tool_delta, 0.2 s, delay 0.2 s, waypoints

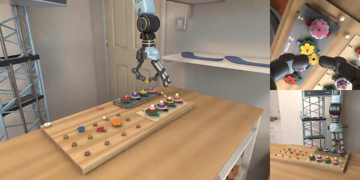R 63 259 901, 0 100 0, 95 0 -32, 17, tips 0 -23 157, 30 106 171, 0 17 160, -30 100 173. Camera 373, 0 32 95, 100 1 0

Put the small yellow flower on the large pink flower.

R544512528499501494486t500502499i500500500m500495498r500500500
